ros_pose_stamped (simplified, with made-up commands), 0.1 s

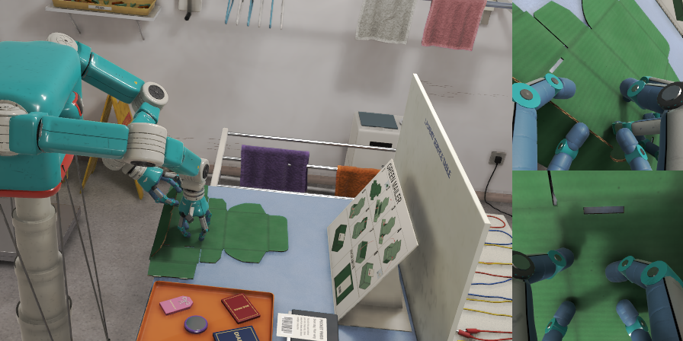R 472 -73 14, 3 2 -100, -63 77 -1, 55, tips 0 -35 123, 18 0 121, 0 33 122, -38 0 123. L 415 25 74, 82 -5 -57, 57 -5 82, 40, tips 0 34 123, 33 0 123, 0 -20 118, -33 0 123. Base. Camera 481 -1591 1087, 9 87 -49, 99 -5 9
right_pose: {position: {x: 0.4717, y: -0.0728, z: 0.0140}, orientation: {x: -0.335, y: 0.942, z: 0.002, w: 0.019}}
right_gripper: {position: 0.0549}
right_thumb: {thumb_x: 0.0000, thumb_y: -0.0350, thumb_z: 0.1225}
right_index: {index_x: 0.0182, index_y: 0.0000, index_z: 0.1212}
right_middle: {middle_x: 0.0000, middle_y: 0.0333, middle_z: 0.1216}
right_ring: {ring_x: -0.0383, ring_y: 0.0000, ring_z: 0.1234}
left_pose: {position: {x: 0.4151, y: 0.0247, z: 0.0738}, orientation: {x: 0.651, y: 0.602, z: 0.321, w: 0.332}}
left_gripper: {position: 0.0402}
left_thumb: {thumb_x: 0.0000, thumb_y: 0.0338, thumb_z: 0.1235}
left_index: {index_x: 0.0332, index_y: 0.0000, index_z: 0.1230}
left_middle: {middle_x: 0.0000, middle_y: -0.0198, middle_z: 0.1183}
left_ring: {ring_x: -0.0333, ring_y: 0.0000, ring_z: 0.1229}
base: {forward: 0.0000, left: 0.0000, turn_left: 0.000}

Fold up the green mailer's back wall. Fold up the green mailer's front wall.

right_pose: {position: {x: 0.4667, y: -0.0782, z: -0.0034}, orientation: {x: -0.336, y: 0.942, z: -0.004, w: 0.002}}
right_gripper: {position: 0.0629}
right_thumb: {thumb_x: 0.0000, thumb_y: -0.0355, thumb_z: 0.1229}
right_index: {index_x: 0.0350, index_y: 0.0000, index_z: 0.1231}
right_middle: {middle_x: 0.0000, middle_y: 0.0396, middle_z: 0.1236}
right_ring: {ring_x: -0.0214, ring_y: 0.0000, ring_z: 0.1217}
left_pose: {position: {x: 0.4061, y: 0.0259, z: 0.0754}, orientation: {x: 0.669, y: 0.618, z: 0.287, w: 0.297}}
left_gripper: {position: 0.0483}
left_thumb: {thumb_x: 0.0000, thumb_y: 0.0339, thumb_z: 0.1235}
left_index: {index_x: 0.0335, index_y: 0.0000, index_z: 0.1234}
left_middle: {middle_x: 0.0000, middle_y: -0.0288, middle_z: 0.1224}
left_ring: {ring_x: -0.0336, ring_y: 0.0000, ring_z: 0.1233}
